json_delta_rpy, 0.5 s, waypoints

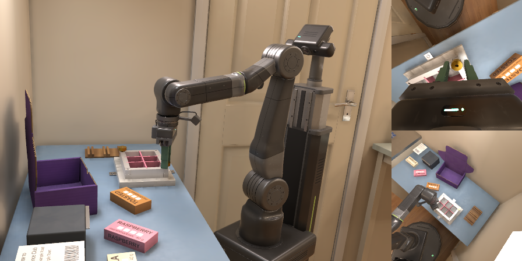R 368 -170 68, 0 0 -100, 76 64 0, 36. Base. Camera 1125 685 487, -69 -67 -26, -71 70 7

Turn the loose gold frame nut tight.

{"arm": {"position": {"x": -0.1, "y": 0.2, "z": 0.1}, "rotation": {"roll": 0.0, "pitch": 0.0, "yaw": -0.2}, "grip": 0.00}, "base": {"forward": 0.0, "left": -0.2, "turn_left": 0.0}}
